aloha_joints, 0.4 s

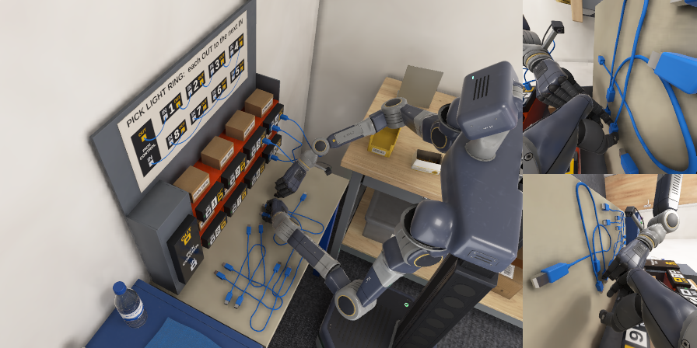R joints 41 62 -105 72 -60 24 56, 576 -64 54, 68 19 -71, -27 96 0, 15, tips 15 26 124, 16 68 125, 6 43 74, -10 40 66, -21 39 59. L joints 31 23 -59 72 55 -37 -103, 572 36 13, 71 -3 -70, 3 100 -1, 3, tips 15 -34 124, 16 -60 126, 6 -43 73, -10 -40 65, -22 -39 59. Torso joints 655. Base. Camera 193 839 1280, 30 -58 -76, -89 -46 1
[0.548, 0.407, -1.028, 1.264, 0.967, -0.651, -1.800, 0.03, 0.015, -0.034, 0.124, 0.016, -0.060, 0.126, 0.006, -0.043, 0.073, -0.010, -0.040, 0.065, -0.022, -0.039, 0.059, 0.721, 1.074, -1.838, 1.249, -1.054, 0.426, 0.976, 0.15, 0.015, 0.026, 0.124, 0.016, 0.068, 0.125, 0.006, 0.043, 0.074, -0.010, 0.040, 0.066, -0.021, 0.039, 0.059, 0.655, 0.000, 0.000, 0.000]

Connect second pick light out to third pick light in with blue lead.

[0.571, 0.400, -1.027, 1.299, 0.944, -0.684, -1.784, 0.00, 0.019, -0.068, 0.108, 0.023, -0.025, 0.107, 0.006, -0.043, 0.069, -0.010, -0.040, 0.061, -0.021, -0.040, 0.056, 0.696, 1.074, -1.839, 1.239, -1.055, 0.411, 0.987, 0.16, 0.015, 0.026, 0.124, 0.015, 0.069, 0.125, 0.006, 0.043, 0.074, -0.010, 0.040, 0.067, -0.021, 0.039, 0.059, 0.654, 0.000, 0.000, 0.000]
